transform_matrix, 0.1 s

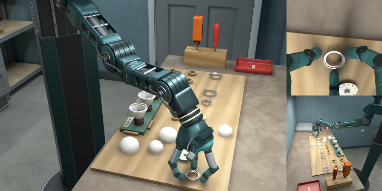R 720 118 31, 0 0 -100, -93 -38 0, 48, tips 0 -32 152, 28 16 152, -28 16 152. Base. Camera 1313 -286 642, -81 36 -47, 42 91 -3
matrix: 0.379 -0.925 0.000 0.720 -0.925 -0.379 -0.002 0.118 0.002 0.001 -1.000 0.031; gripper: 0.048; thumb: 0.000 -0.032 0.152; index: 0.028 0.016 0.152; middle: -0.028 0.016 0.152
base: 0.000 0.000 0.000

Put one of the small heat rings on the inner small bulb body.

matrix: 0.380 -0.925 0.002 0.719 -0.925 -0.380 -0.002 0.118 0.002 -0.001 -1.000 0.026; gripper: 0.039; thumb: 0.000 -0.028 0.152; index: 0.024 0.014 0.152; middle: -0.024 0.013 0.152
